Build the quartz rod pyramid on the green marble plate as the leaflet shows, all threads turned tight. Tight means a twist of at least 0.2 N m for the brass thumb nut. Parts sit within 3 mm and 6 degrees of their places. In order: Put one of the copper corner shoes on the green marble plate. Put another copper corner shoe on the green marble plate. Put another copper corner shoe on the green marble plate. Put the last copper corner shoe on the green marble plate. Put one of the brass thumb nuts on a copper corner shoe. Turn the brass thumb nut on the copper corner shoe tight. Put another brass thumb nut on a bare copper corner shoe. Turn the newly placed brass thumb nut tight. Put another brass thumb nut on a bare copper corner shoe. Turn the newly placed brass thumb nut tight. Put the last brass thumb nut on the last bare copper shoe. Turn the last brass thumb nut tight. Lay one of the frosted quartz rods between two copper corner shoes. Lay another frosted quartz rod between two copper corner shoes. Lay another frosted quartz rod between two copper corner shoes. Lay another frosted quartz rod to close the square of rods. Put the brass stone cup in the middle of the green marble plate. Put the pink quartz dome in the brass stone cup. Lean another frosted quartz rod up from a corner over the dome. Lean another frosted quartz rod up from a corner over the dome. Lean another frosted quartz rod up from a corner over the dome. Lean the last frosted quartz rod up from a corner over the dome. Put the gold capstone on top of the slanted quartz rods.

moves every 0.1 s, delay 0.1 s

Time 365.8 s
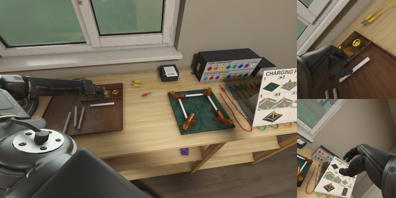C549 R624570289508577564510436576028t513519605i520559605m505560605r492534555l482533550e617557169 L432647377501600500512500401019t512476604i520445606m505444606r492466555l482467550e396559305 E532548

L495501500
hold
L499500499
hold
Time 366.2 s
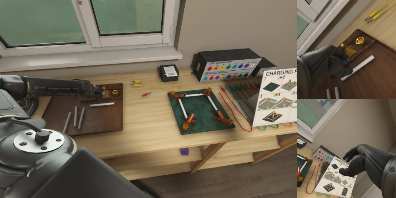C549 R624570289508577564510436576028t513519605i520559605m505560605r492534555l482533550e617557169 L430647377501600500513500401019t512476604i520445606m505444606r492466555l482467550e396559305 E532548

hold
hold
hold
L501499499
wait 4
L501508498
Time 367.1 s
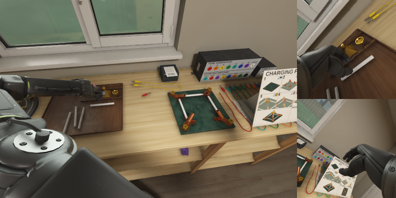C549 R624570289508577564510436576028t513519605i520559605m505560605r492534555l482533550e617557169 L431647377500600500513500401019t512476604i520445606m505444606r492466555l482467550e396559305 E532548

L501517498500500501500
L501524497
L501526498
L500523499
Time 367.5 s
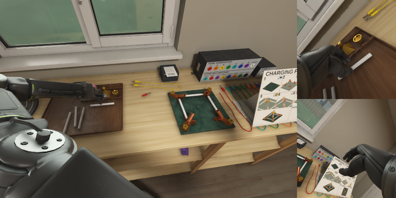C549 R624570289508577564510436576028t513519605i520559605m505560605r492534555l482533550e617557169 L431652377500600500513500401019t512476604i520445606m505444606r492466555l482467550e397561306 E532548

L500518499t500499501i500504500m500504500
L499511499t500496501i500506500m500506500
L500506499i500507500
Lt500494500i500507500m500506500
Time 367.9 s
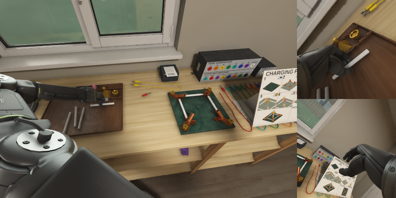C549 R624570289508577564510436576028t513519605i520559605m505560605r492534555l482533550e617557169 L431658377500600500513500401013t512475605i520449606m505448606r492466555l482467550e399565308 E532548

Lt500493499i500507499m500506499
Lt500495499m500506499
Lt501494499i499504499m500502499
Lt501490497i498505498m500503498r500500499l500499499
Lt502489497r500500497l501500498
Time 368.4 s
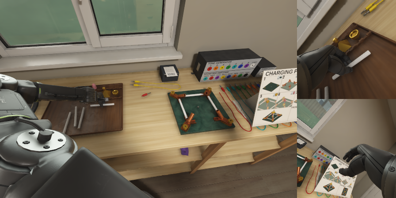C549 R624570289508577564510436576028t513519605i520559605m505560605r492534555l482533550e617557169 L431658377500600500513500401008t512474605i521453606m506452606r492466555l482467550e399565309 E532548

L499497499
L499491499l501500498
L499484500r500500498l500500498
L500479499
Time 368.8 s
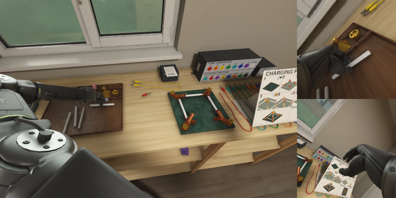C549 R624570289508577564510436576028t513519605i520559605m505560605r492534555l482533550e617557169 L431658377500600500513500401007t512473605i520453606m506452605r492466552l483467548e399564308 E532548

L501482499
Lm499504498r500500498l500499498
L500495499
hold
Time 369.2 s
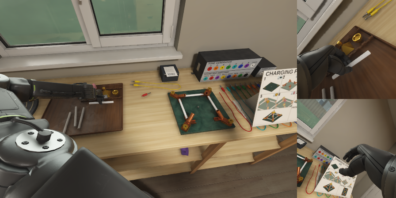C549 R624570289508577564510436576028t513519605i520559605m505560605r492534555l482533550e617557169 L431652377500600500513500401007t512473605i520453606m506452605r492466551l482467546e398562307 E532548

Lr499499499l500499499
hold
L500498499
L500493499
L500485499
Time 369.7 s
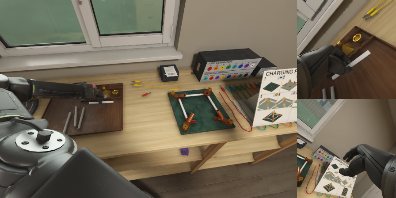C549 R624570289508577564510436576028t513519605i520559605m505560605r492534555l482533550e617557169 L431652377500600500513500401007t512473605i520453606m505452605r491465549l482465544e398562306 E532548

L500472499
L500462499
L500459499
L500463499
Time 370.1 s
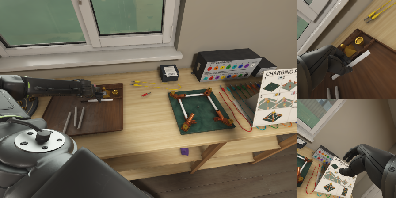C549 R624570289508577564510436576028t513519605i520559605m505560605r492534555l482533550e617557169 L431646377500600500513500401007t512473605i520453606m505452605r491465549l482465544e396559304 E532548

L499472499
L500481499
L500489499
hold
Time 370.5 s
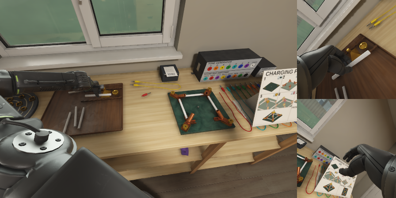C549 R624570289508577564510436576028t513519605i520559605m505560605r492534555l482533550e617557169 L431635377500600500513500401007t512473605i520453606m505452605r491465549l482465544e394554301 E532548

hold
hold
hold
L503498502501502500500
L517491510503509501500
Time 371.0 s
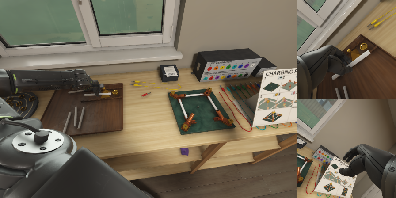C549 R624570289508577564510436576028t513519605i520559605m505560605r492534555l482533550e617557169 L431635377500600500513500401007t512473605i520453606m505452605r491465549l482465544e394554301 E532548

L543479525508520503500t500490497m500503499r500499499
L572463540515533505500
L595447549522543505500
L605432550526548503500
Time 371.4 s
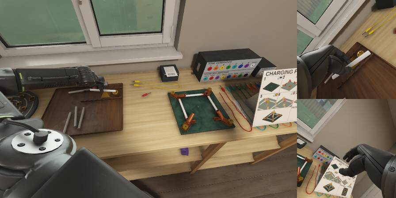C549 R624570289508577564510436576028t513519605i520559605m505560605r492534555l482533550e617557169 L445628385497600509491509401007t511472605i520453606m505452606r491464548l482465544e398559307 E532548

L603422545528547500500e529527531
L593419537527543497500e530527529
L578421529524536495500e530526526
L561429522520529493500e528523522
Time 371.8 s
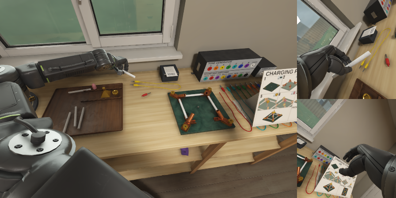C549 R624570289508577564510436576028t513519605i520559605m505560605r492534555l482533550e617557168 L473609398505595532450530419007t511472605i520453606m505451606r491464548l482465544e404565314 E532548

L546439516516522493500e525519518
L531454511512515494500t503490497m499505498
L518471506
hold
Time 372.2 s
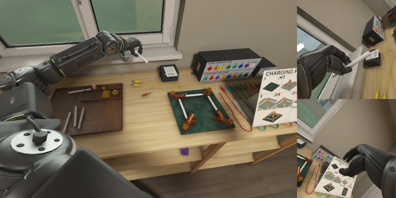C549 R624570289508577564510436576028t513519605i520559605m505560605r492534555l482533550e616557168 L491588405523586546433548444007t512472605i520453606m505452606r491464548l482465544e413572321 E532548

L503494500502502499500
hold
hold
hold
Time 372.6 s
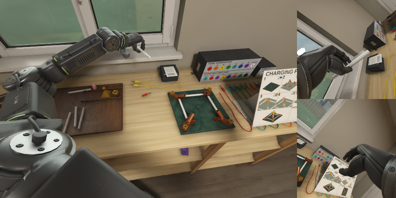C549 R624570289508577564510436576028t513519605i520559605m505560605r492534555l482533550e616557168 L492585406525585547432550446007t512472605i520453606m505452606r491464548l482465544e414572321 E532548

L500499498
L503498494500499499500
L508499488498498499500
L517504479495495499500
L525511470491492499500
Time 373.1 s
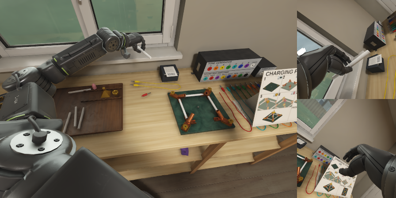C549 R624570289508577564510436576028t513519605i520559605m505560605r492534555l482533550e617557168 L494585404525585547433550445007t512472605i520453606m505452606r491464548l482465544e414572321 E532548

L535520461488488499500t501490497m500504498
L542526455485485499500
L547530453484482499500
L550531452484481499500
